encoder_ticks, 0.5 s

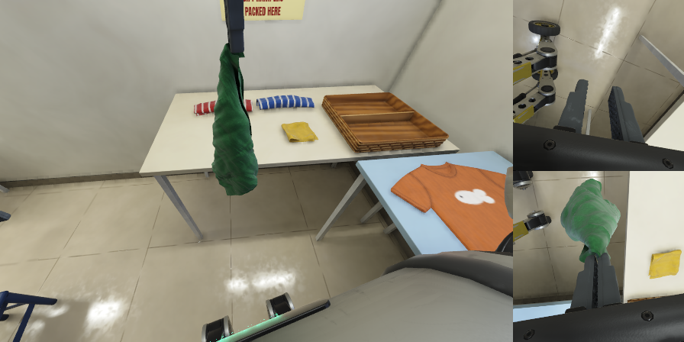R joints 131 23 -98 83 -58 101 -29, 430 -87 436, 8 -1 -100, 100 -1 8, 2. L joints 112 83 -100 118 -78 96 -56, 347 350 242, 0 -9 -100, 100 -3 0, 25. Torso joints 432. Base. Head -17 49. Camera 114 -22 502, 63 -20 -75, -30 -96 0
3540,2313,930,2991,1389,3195,1715,2,3321,2990,906,3388,1159,3141,1411,25,432,0,0,2048,1853,2603

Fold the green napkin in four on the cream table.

3540,2314,931,2992,1389,3196,1716,0,3322,2990,906,3389,1159,3142,1412,25,432,154,-5,2001,1852,2604
